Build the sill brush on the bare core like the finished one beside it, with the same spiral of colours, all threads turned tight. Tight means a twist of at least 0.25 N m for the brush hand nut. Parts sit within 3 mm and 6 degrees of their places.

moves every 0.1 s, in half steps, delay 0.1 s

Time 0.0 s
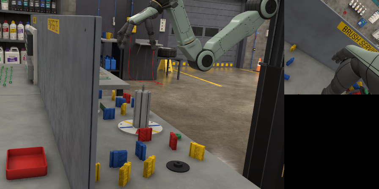C513 R497521561500600500405500469115t519487648i527625649m505626650r484626645e571533595

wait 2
Ri501500500m501500500r500488501
Ri502500500m502500500r500451492
Ri503500500m502500500r502430465
Rm502500500r503442438
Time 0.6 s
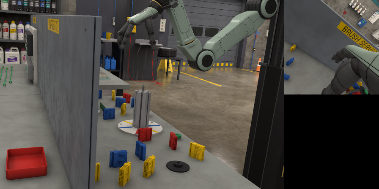C513 R497521561500600500405500469115t519487648i529625649m507626650r483574635e571533595

Rr503474446
hold
Rr500500492
Ri500499500r500500498
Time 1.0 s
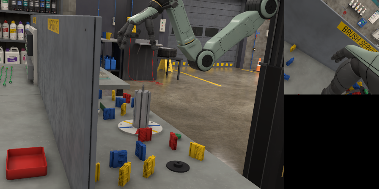C513 R497521561500600500405500469115t519487647i530625649m508626650r486548581e571533595

R509510495t500504501i500494501m500496500
R526526487500498500500t500507501i500491501m500493500
R544546478504494502500t500509501i500489500m500490500
R559562471507490502500t500510500i500490500m500490500
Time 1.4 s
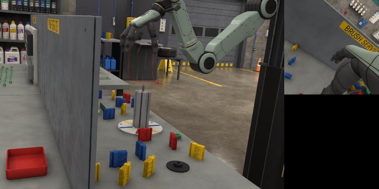C513 R503527559499600501406500467103t520494649i530615650m508619650r486548580e576538594

R566570467508486504500t500510500i500490500m500489500
R568572466510484502500t500511500i500490500m500489500
R568572466510484502500t500511500i500489500m500489500
R568572466510484502500t500511500i500489500m500489500
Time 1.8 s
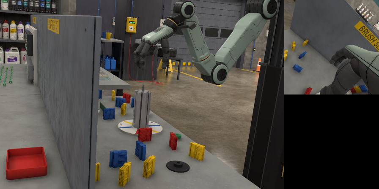C513 R517542551496600508410500456076t520508649i530601650m508604650r486548580e592550594

R568572466509484505500t500511500i500489500m500490500
R568572466509484505500t500510500i500490500m500490500
R568572466509484505500t500510500i500490500m500489500
R566572467508484504500t500509500i500495500m500489500
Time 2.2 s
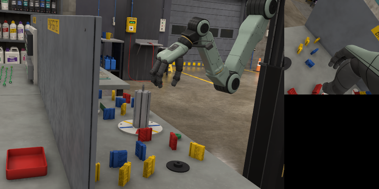C513 R532558544490598515416500446049t520521649i530588650m508591650r486548580e608559597

R566572467507482505500t500509500i500494500m500495500
R566574467508482507500t500503500m500495500
R566574467508484507500t500503500
R566574467508484507500t500502499i500498499r500500499
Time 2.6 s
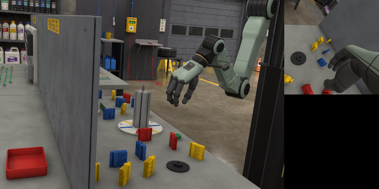C513 R546574537484597519424500435036t520528649i530582650m508583650r486548580e623565603

R566574467508484507500t500508499i500496499m500496499r500500497
R567576469507484505500t500499500i500501500m500499500r501500500
R561574471504486505500t500499500m500501500r500500501
R554568474504488505500
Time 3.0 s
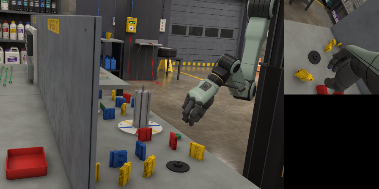C513 R560591530476595522432500427032t520530648i530581650m508581650r487548579e633568610

R543558480503492503500
R526546487
R512530496
R504512499
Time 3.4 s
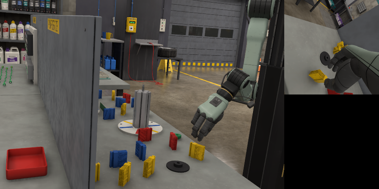C513 R567601527474594523434500425033t520530648i530582650m508582650r486548580e636569614

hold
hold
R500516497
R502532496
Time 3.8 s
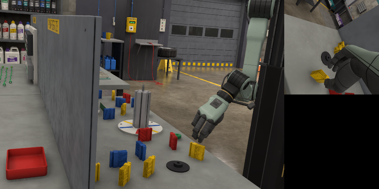C513 R567603527474594522434500425033t520530648i530582650m508582650r486548580e636569614

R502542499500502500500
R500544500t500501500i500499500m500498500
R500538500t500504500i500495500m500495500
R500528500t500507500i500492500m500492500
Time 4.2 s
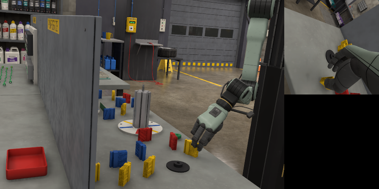C513 R567612526475594523433500425030t520531648i530581650m508580650r486548580e637569615

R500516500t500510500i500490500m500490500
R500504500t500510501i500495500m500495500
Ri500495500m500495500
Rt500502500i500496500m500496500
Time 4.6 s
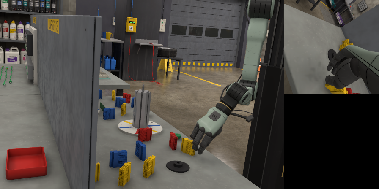C513 R567614526475594523434500425011t520542649i530572650m508572650r486548580e637569615

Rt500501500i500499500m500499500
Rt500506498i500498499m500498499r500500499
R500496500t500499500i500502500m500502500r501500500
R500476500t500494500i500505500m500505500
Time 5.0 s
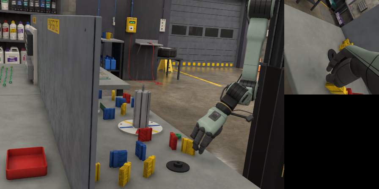C513 R567613526475594523433500425005t520545648i530569650m508569649r487548579e637569615

R497450503t500489500i500509500m500509500
R493424511t500488500i500510500m500511500r499500500
R486416521500502500500i500508500r499500500
R475446539
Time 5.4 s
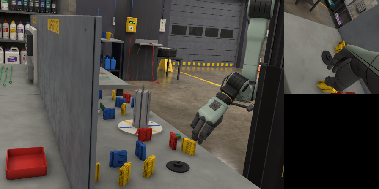C513 R566599529474594522433500426029t520532648i530580650m508581650r486548580e636569614

R465486552
R472518541
R486530521
R497522505
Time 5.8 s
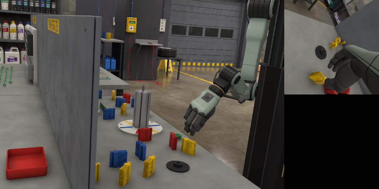C513 R560600537475594523433500426032t520530648i530582650m508582650r486548580e637569618

R500508500
R500502500
hold
R501504502
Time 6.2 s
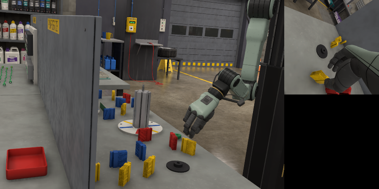C513 R560601537475594523433500426033t520530648i530582650m508582650r486548580e637569618

R501516502
R500532500500502500500
R500542500
R500544500t500502500i500499500m500499500
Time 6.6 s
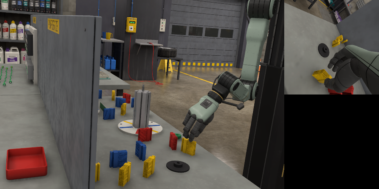C513 R560608537475594523432500427033t520530648i530582650m508582650r486548580e638569620

R500538500t500505500i500496500m500495500
R500528500t500508500i500493500m500492500
R501516502t500510500i500490500m500490500
Rt500509500i500490500m500495500
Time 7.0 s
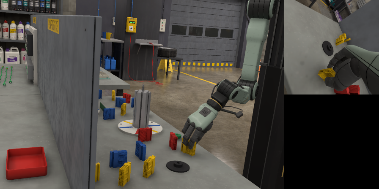C513 R560614537475594523432500426018t520538649i530575650m508574650r486548580e639569621

Rt499500500i500496500m501500500
Rt500505498i500499499m500497498r500500499
Rt502513496i499496498m500493497r500500496
Rt503519493i499493497m499490496
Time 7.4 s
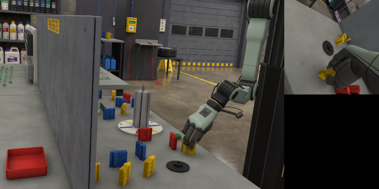C513 R560614537475594523432500426015t519539648i531573650m508573650r486548578e639570621

Rt502518494r500500496
R500490500i499491497m499490496r500500497e500490500
R500474500r500500497e500476500
R500460500r500501497e499464498
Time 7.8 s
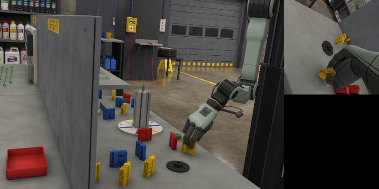C513 R560612537475594523432500426014t520540648i531573650m508573650r486548574e639569621

R500450500e499460498
R500450500i498491497r500501497e499460498
R500458500e499460498
R500462500r500501497e500460500
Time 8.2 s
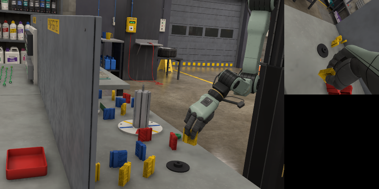C513 R560602537475594523432500426014t520540648i531573650m508573650r486550570e639560621

R500460500e499460498
R500462500e500460500
R500470500r500501499e500460500
R500486500e501474502
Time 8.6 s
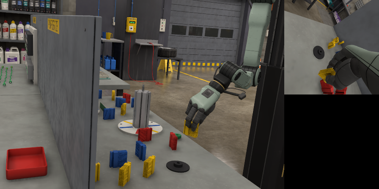C513 R560593537475594523432500426014t520540648i530573650m508573649r486551568e639549621

hold
hold
hold
hold
R488486520
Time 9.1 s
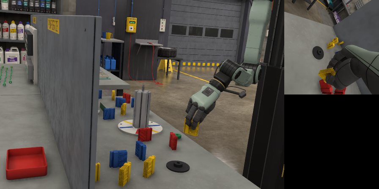C513 R560593537475594523432500426014t520540648i530573650m508573649r486551567e639548621

R472472541
R458462560500498500500
R451456570
R450452574500498500500
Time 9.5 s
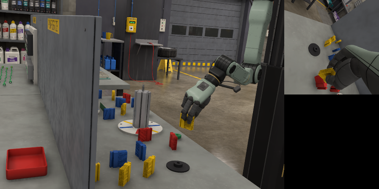C513 R553586547475594523433500426014t520540648i530573650m508573649r486551567e640549624

R450452574
R450454574501498502500
R450454574501498502500
R450456574501498502500
